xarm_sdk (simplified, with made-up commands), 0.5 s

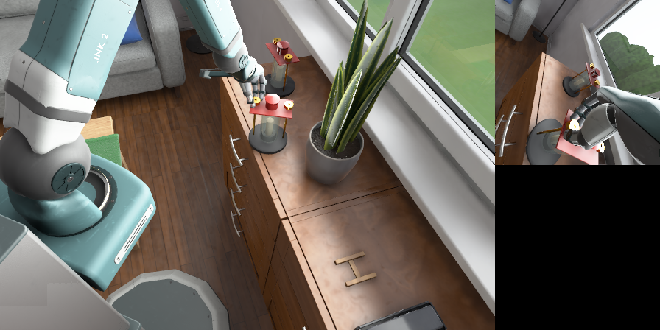R 587 -134 162, -2 -20 -98, 100 -1 -2, 18, tips 17 28 125, 21 61 125, 4 61 125. Base. Camera -91 -354 810, 56 19 -80, 36 -93 3
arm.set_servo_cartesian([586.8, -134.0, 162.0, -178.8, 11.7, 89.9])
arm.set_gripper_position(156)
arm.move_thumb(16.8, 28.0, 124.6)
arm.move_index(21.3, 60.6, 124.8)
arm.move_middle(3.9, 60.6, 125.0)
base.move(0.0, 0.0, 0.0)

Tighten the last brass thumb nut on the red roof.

arm.set_servo_cartesian([604.2, -129.2, 162.7, -179.1, 11.8, 90.2])
arm.set_gripper_position(21)
arm.move_thumb(14.8, 43.0, 120.6)
arm.move_index(20.4, 54.7, 123.0)
arm.move_middle(4.0, 58.3, 124.1)
base.move(0.1, 0.0, 0.0)
